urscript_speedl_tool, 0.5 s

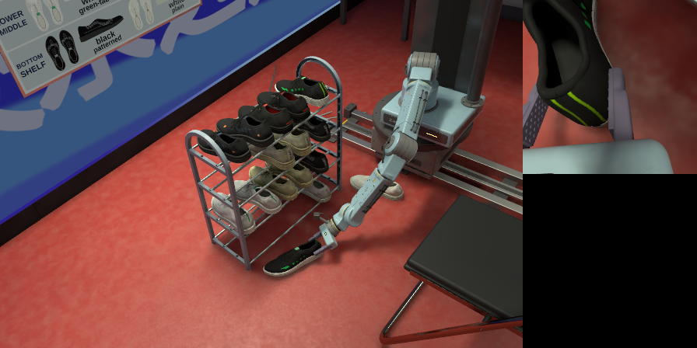R 47 1537 1264, -84 50 -20, -23 -1 97, 58. Base. Camera 1593, -7 67 74, 99 10 0

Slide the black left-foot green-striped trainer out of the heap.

speedl(in_tool([-0.078, -0.024, -0.134, -0.43, 0.00, 0.25]), a=5)
rq_move(81)
set_base([0.000, 0.000, 0.000])
